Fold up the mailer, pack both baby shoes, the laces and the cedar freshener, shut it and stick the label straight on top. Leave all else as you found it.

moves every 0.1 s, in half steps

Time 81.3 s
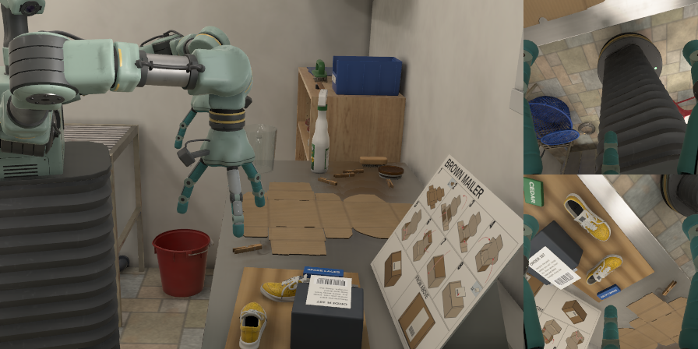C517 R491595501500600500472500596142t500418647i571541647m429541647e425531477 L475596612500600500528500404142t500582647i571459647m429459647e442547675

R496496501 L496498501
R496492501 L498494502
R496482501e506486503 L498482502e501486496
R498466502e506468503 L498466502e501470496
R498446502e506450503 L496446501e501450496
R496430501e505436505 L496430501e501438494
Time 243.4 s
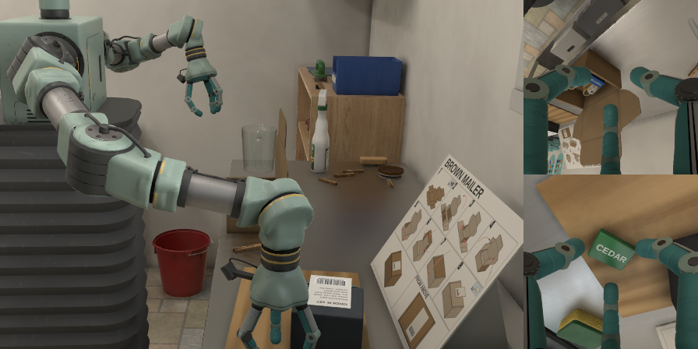C517 R514641465500600500585500553058t500462647i532518646m468519646e445565472 L467591699526594477523517596046t500531647i527485646m473484647e393558745

R496542499
R498528500
hold
hold
hold
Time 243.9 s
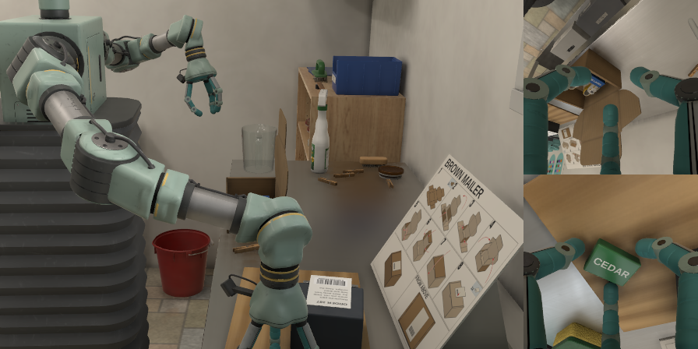C517 R514647465500600500585500553058t500462647i532518646m468519646e446568473 L467591699526594477523517596046t500531647i527485646m473484647e393558745

hold
Rt500509500i493496500m507496500
Rt500512500i490495500m510494500
Rt500512500i490494500m510494500
Rt500503499i497498499m503498499
Rt500506498i494496498m506496498
Rt500509496i489494495m510494495
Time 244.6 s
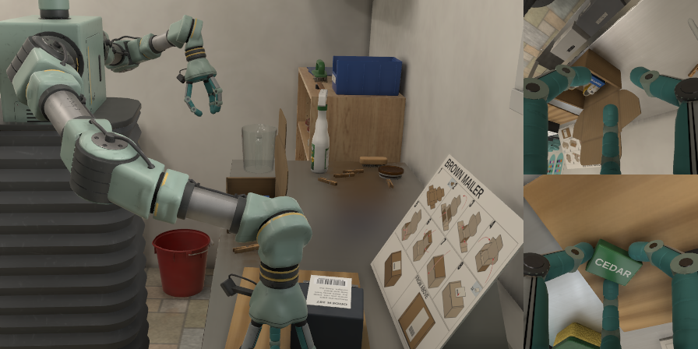C517 R514647465500600500585500553041t500472647i525514647m475514646e446568473 L467591700526594477523517596046t500531647i527485646m473484647e393558745

R498488500
R498468500t500508497i489495496m511494496
R498436500m511495496
R498404502
R498380502t500506498
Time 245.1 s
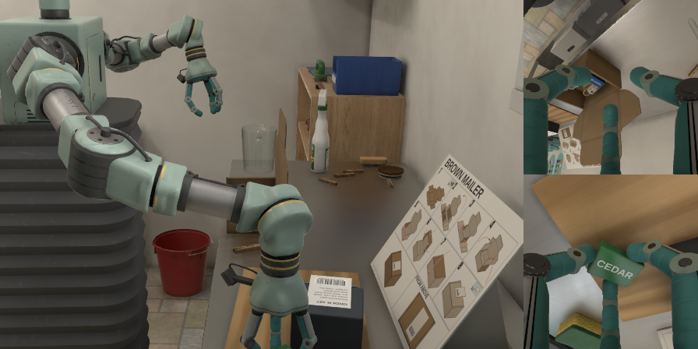C517 R514640464500600500585500553037t500475646i524513646m476513646e445564471 L467591699526594477523517596046t500531647i527485646m473484647e393558745

R496368501m511496496
R496384499
R498424500
R498462500
Ri488497496
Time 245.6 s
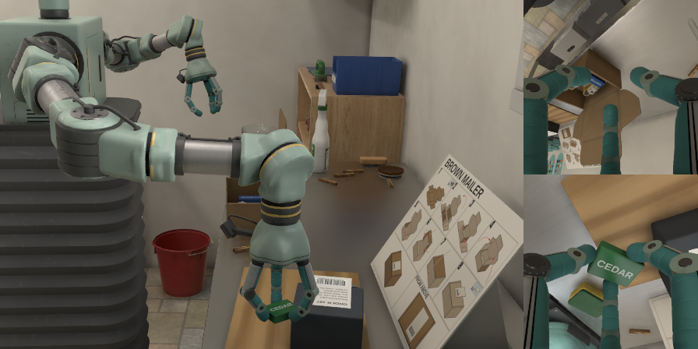C517 R514621464500600500585500553037t500475646i524513646m477513646e443557468 L467591699526594477523517596046t500531647i527485646m473484647e393558745

hold
hold
R495496534
R492496570
R490498610500502500500m512496496
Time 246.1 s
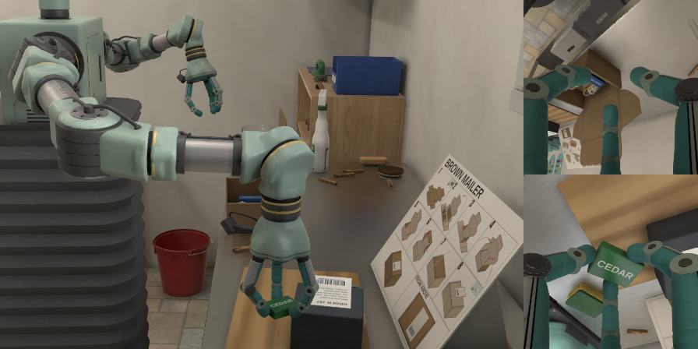C517 R514620466500600500585500553037t500475646i524514646m476513646e442556468 L467591699526594477523517596046t500531647i527485646m473484647e393558745

R488498634
R488498652500504500500
R488496662500506500500
R485498668502508500500
R485496668502508500500
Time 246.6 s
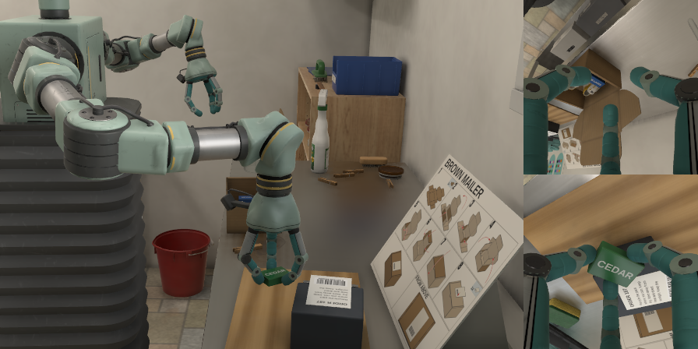C517 R511620496500600499586500551037t500475645i524514646m476513646e446558470 L467591699526594477523517596046t500531647i527485646m473484647e393558745

R485498670502508500500
R485496668500508500500
R487498668500510500500
R485498668502510500500m513496495
R487496668502510500500
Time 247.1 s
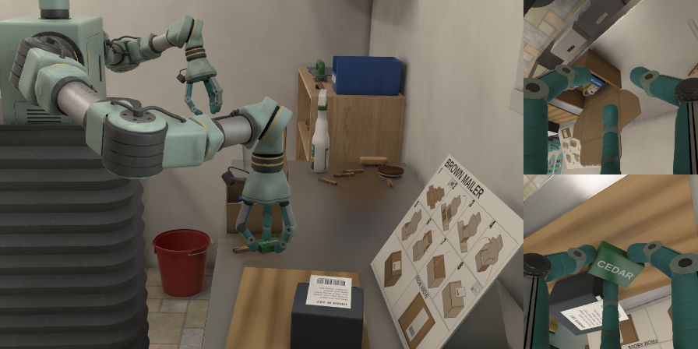C517 R509621529500600499589500546037t500475645i524514646m476513646e458560480 L467591700526594477523517596046t500531647i527485646m473484647e393558745

R485496668502510500500
R485496668500510500500t500504499i488497496m513497496
R485498668500510500500
R485498668500510500500
R485498668502510498500
